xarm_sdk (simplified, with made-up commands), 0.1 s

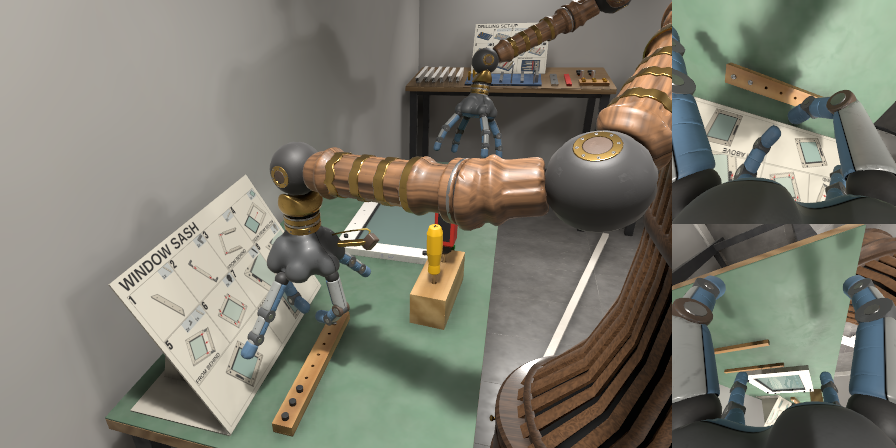R 418 -483 79, 12 32 -94, -42 87 25, 195, tips 0 -109 179, 110 0 179, 0 110 179, -110 0 179. L 684 456 93, 0 -1 -100, -87 50 0, 22, tips 0 21 163, 146 0 158, 0 -20 163, -144 0 159. Base. Camera 442 1147 653, 23 -86 -46, -97 -23 -6
right.set_servo_cartesian([417.7, -482.9, 79.1, 165.4, 14.1, -157.8])
right.set_gripper_position(850)
right.move_thumb(0.0, -109.4, 178.8)
right.move_index(110.1, -0.1, 178.9)
right.move_middle(-0.2, 109.6, 179.1)
right.move_ring(-109.5, -0.2, 179.1)
left.set_servo_cartesian([683.6, 455.6, 93.2, -180.0, -0.6, -119.7])
left.set_gripper_position(95)
left.move_thumb(0.0, 21.0, 162.7)
left.move_index(145.9, 0.1, 157.6)
left.move_middle(-0.2, -20.4, 163.3)
left.move_ring(-144.3, -0.1, 159.2)
base.move(0.0, 0.0, 0.0)

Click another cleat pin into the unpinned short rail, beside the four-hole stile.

right.set_servo_cartesian([417.7, -482.8, 79.1, 165.3, 14.1, -157.8])
right.move_index(109.9, -0.1, 179.0)
right.move_middle(-0.2, 109.3, 179.3)
right.move_ring(-109.3, -0.2, 179.1)
left.set_servo_cartesian([682.8, 514.1, 71.5, -180.0, 0.0, -120.2])
left.move_thumb(0.0, 21.1, 163.4)
left.move_index(146.8, 0.1, 157.4)
left.move_middle(-0.2, -20.5, 163.2)
left.move_ring(-147.1, -0.1, 156.5)
